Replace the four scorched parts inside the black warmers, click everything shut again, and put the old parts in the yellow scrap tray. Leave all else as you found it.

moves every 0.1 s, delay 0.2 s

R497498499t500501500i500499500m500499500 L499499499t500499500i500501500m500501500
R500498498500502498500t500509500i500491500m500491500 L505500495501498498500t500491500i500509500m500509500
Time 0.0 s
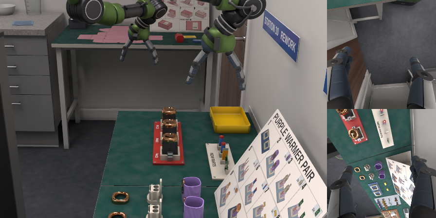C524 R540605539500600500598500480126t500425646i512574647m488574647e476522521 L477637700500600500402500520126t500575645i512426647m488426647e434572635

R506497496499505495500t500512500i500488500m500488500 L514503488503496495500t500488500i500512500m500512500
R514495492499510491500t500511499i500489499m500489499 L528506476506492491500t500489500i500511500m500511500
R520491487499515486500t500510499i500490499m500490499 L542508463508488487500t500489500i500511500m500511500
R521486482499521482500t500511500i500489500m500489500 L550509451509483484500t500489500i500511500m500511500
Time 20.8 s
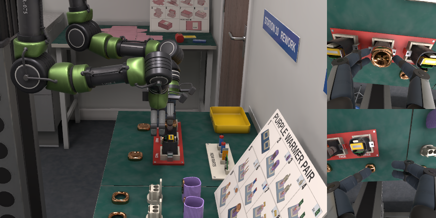C524 R500649550500600504501504400039t500472629i512527631m488528631e414599538 L509661594500600503501503400048t500533646i512469647m488468647e430599644

Lt500468486i500523492m500523492
Lt500463483i500528490m500527490
Lt500465484
Lt500464484i500530490m500530490
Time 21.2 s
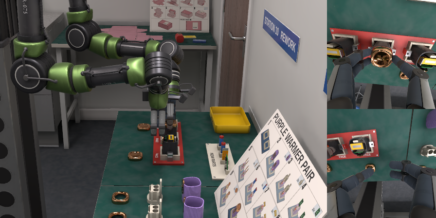C524 R500649550500600504501504400032t500475629i512524630m488524630e414599538 L509661594500600503501503400042t500530645i512471646m488471646e430599644

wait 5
L499496501
L499492501
L499485501
L499480501
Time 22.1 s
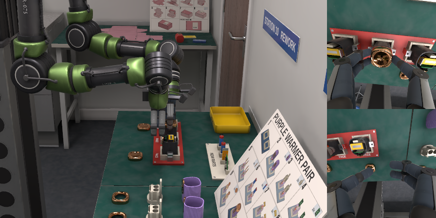C524 R500649550500600504501504400033t500474630i512524631m488524631e414599538 L509661594500600504501504400042t500529644i512471646m488471646e430599644

L496476501
L493473500
L488474500
L486476500
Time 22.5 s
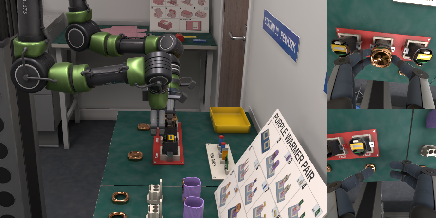C524 R500649550500600504501504400033t500474630i512524631m488524631e414599538 L509655594500600503501503400042t500529644i512471646m488471646e430599644

L486480500
L487484500
L491489500
L495493500
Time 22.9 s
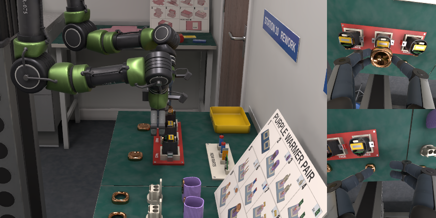C524 R500649550500600504501504400033t500474630i512524631m488524631e414599538 L505648594500600503501503400042t500529644i512471646m488471646e427599645

L497497500
hold
Li500531489m500530489
hold
hold
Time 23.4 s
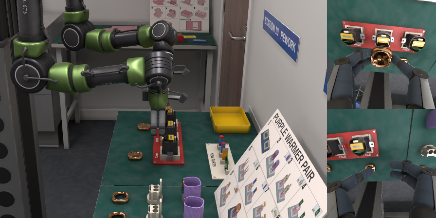C524 R500649550500600504501504400033t500474630i512524631m488524631e414599538 L503646594500600503501503400042t500529644i512471646m488471646e425599646

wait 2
L489503500
L477509500
L463520500499500500500
L456532500
L458547500
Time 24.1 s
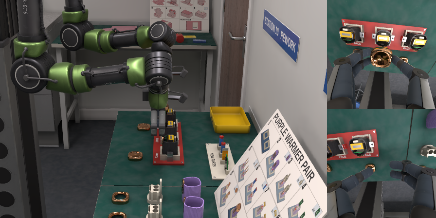C524 R500649550500600504501504400033t500474630i512524631m488524631e414599538 L501647594500600503501503400042t500529644i512471646m488471646e423599647

L466556500499500500500
L479559501
L489555501
L495544500499500499500
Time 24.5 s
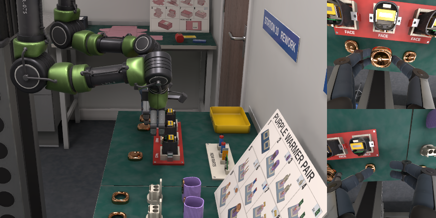C524 R500649550500600504501504400033t500474630i512524631m488524631e414599538 L488659594500600503501503400042t500529644i512471646m488471646e413599652

L497533500
L498519500
hold
hold
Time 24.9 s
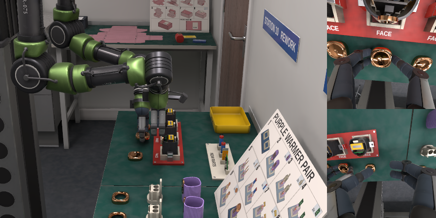C524 R500649550500600504501504400033t500474630i512524631m488524631e414599538 L486675594500600502501502400042t500529644i512471646m488471646e413599652

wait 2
Lt500473490i500524492m500524492
Lt500490498i500508498m500508498
Lt500501500i500499500m500499500
Lt500502500i500498500m500498500
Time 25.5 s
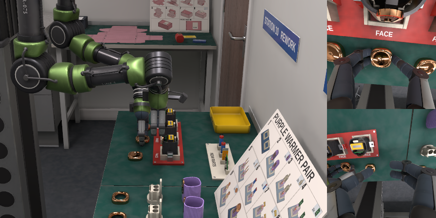C524 R500649550500600504501504400033t500474630i512524631m488524631e414599538 L486677594500600502501502400043t500530645i512470646m488470646e413599652

Lt500503500i500498500m500497500
Lt500503500i500497500m500497500
Lt500508500i500492500m500493500
Lt500510501i500494500
Lt500509501
Lt500507501
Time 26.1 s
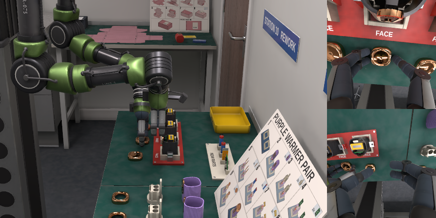C524 R500649550500600504501504400033t500474630i512524631m488524631e415599538 L486677594500600502501502400053t500535645i512465647m488465646e413599652

hold
hold
L499499500
L499490500t500501500
L500478501t500499500
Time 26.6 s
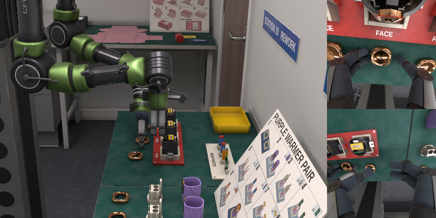C524 R500649550500600504501504400033t500474630i512524631m488524631e414599538 L486677594500600501501501400065t500544646i512462646m488461646e413599652

L501460504t500497500
R499499502 L502447510t500496500
R500500510 L506444526
R501501521 L512449543500499500500
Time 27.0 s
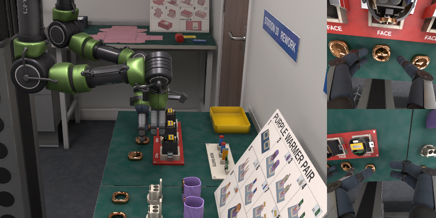C524 R500649550500600504501504400033t500474630i512524631m488524631e414599538 L486669594500600501501501400064t500543646i512462646m488461646e412599653

R504502537 L518464560499499499500
R506503551 L521478570
R507504563 L522488576499499499500
R507504570 L523492579499499499500
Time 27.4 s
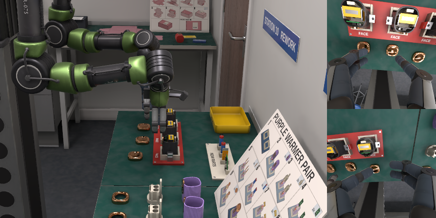C524 R501650557500600503501503400033t500474630i512524631m488525631e415599537 L490654608501600500502500400062t500541646i512462646m488461646e408598652

R508504575 L523494580500498498500
R508505577 L523494579500498498500
R508505577 L522495578500499498500
R508505577 L521495575500499498500
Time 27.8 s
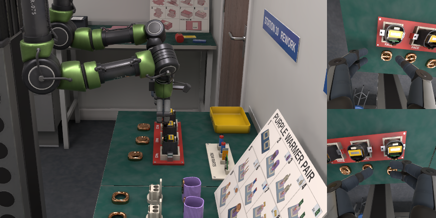C524 R504651579500600503501503400033t500474630i512524631m488525631e420599537 L498652632502600499504499400062t500540646i512462646m488461646e409599648

R507504575 L519495567
R507504571 L517496558500499499500
R506505562 L513497545
R505506552 L509497533
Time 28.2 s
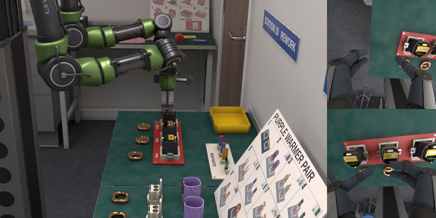C524 R507653603500600503501503400033t500474630i512524631m488525631e430599542 L505650655504600498505498400062t500540646i512462646m488461646e418599647

R503508537 L505498520
R501509523
R500507511
hold
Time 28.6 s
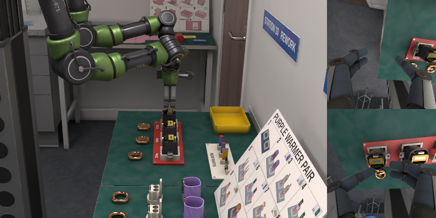C524 R509655619500600503501503400033t500474630i512524631m488525631e439597549 L508650665504600498505497400062t500540646i512462646m488461646e425599649

hold
R500500500
hold
hold
hold
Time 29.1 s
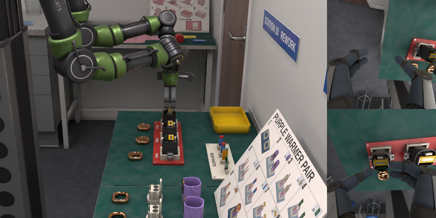C524 R509657621500600503501503400033t500474630i512524631m488525631e440597550 L508650666504600498505498400062t500540646i512462646m488461646e426599650

hold
L499499498
hold
L499499498
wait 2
Lt500502501i500498501m500498501
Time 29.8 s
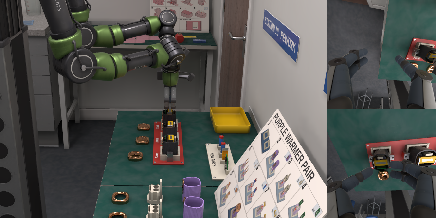C524 R509657621500600503501503400033t500474630i512524631m488525631e440597550 L508649666504600498505498400062t500540646i512462646m488461646e426599650

Lt500510502i500489502m500490502
Lt500521502i500477502m500478502
Lt500528500i500472500m500472500
Lt500522498i500476498m500476498
Lt500514497
hold
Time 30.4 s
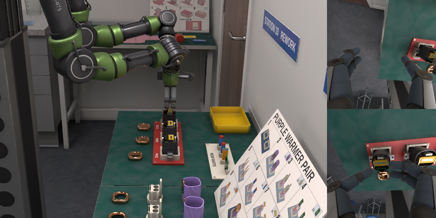C524 R509657621500600503501503400033t500474630i512524631m488525631e440597550 L508649665504600498505498400104t500561648i512440649m488440649e426599649

hold
hold
R499506499 Lt500491500i500508500m500508500
R499512499 Lt500488500i500511500m500511500
